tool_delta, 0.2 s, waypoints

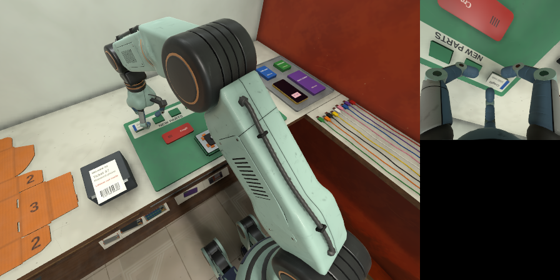R -223 526 479, 1 100 0, -84 1 -54, 43, tips 0 -30 132, 25 15 133, -26 15 132. Base. Camera 1384, 0 81 59, 100 0 0

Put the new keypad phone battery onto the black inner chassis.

R469528516499499501501t500500500i500500500m500500500 B500500500
